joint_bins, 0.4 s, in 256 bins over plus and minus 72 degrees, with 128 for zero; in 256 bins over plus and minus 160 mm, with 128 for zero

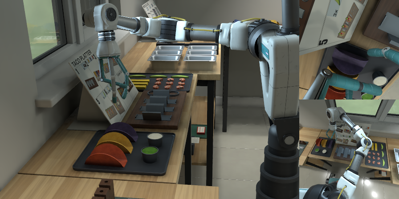R joints 95 28 -72 75 -84 100 63, 604 -34 135, -5 21 -98, -97 24 10, 86, tips 0 53 154, 41 24 199, -41 24 199. Torso joints 277. Camera 384 1229 614, 6 -93 -36, -100 -5 -4

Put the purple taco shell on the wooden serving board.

136 115 120 122 124 131 129 124 128 128 128 128 128 128 128 128 128 128
